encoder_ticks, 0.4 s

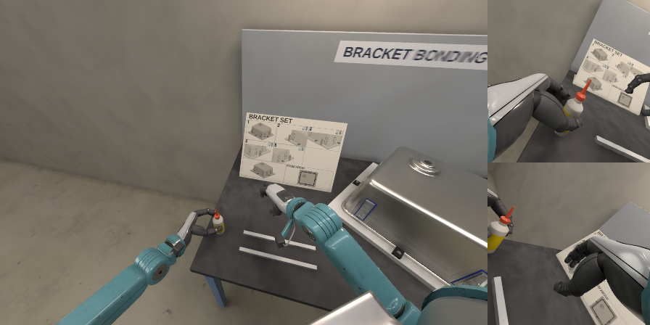R joints -9 20 -8 133 2 -56 17, 435 -223 904, 39 3 -92, 92 9 39, 46, tips 15 17 124, 21 78 126, 4 77 125. L joints 32 25 -65 84 44 -2 65, 463 -48 841, -3 -93 -38, -100 5 -4, 33, tips 16 -21 125, 21 -69 126, 4 -70 125. Torso joints 338. Base. Head -20 42. Camera 136 -28 1400, 70 -25 -67, -34 -94 0
1951,2272,1957,3562,2066,1409,2243,46,15,17,124,21,78,126,4,77,125,2410,2331,1311,3005,2548,2021,2790,33,16,-21,125,21,-69,126,4,-70,125,338,0,0,2048,1824,2526

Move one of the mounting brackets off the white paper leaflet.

1951,2271,1957,3562,2066,1409,2243,45,15,16,124,21,78,126,4,77,125,2410,2331,1311,3005,2548,2021,2790,59,15,-9,125,21,-84,126,4,-84,125,338,0,0,2048,1824,2526
